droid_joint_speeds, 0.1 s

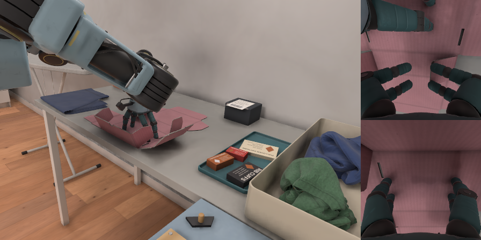R joints 54 13 -75 77 55 -88 -30, 465 -19 14, 0 0 -100, -1 100 0, 112, tips 19 -65 132, 19 67 131, -19 67 131, -19 -66 131. L joints 58 6 -60 52 57 -83 -52, 563 38 36, 0 -15 -99, -1 99 -15, 29, tips 19 23 109, 19 -23 109, -19 -23 109, -19 21 108. Torso joints 708. Base. Camera -69 -676 404, 70 61 -38, 67 -74 5

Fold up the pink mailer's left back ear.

[0.00, 0.01, 0.00, 0.01, 0.00, 0.00, 0.00, 0.10, 0.000, 0.000, 0.000, 0.000, 0.000, 0.000, 0.000, -0.004, 0.010, 0.000, 0.000, 0.000, -0.02, -0.06, -0.02, -0.10, -0.02, 0.07, -0.03, 0.68, 0.000, 0.018, 0.011, 0.000, -0.004, 0.012, 0.000, -0.004, 0.014, 0.000, 0.002, 0.011, 0.001, 0.000, 0.000, 0.00]
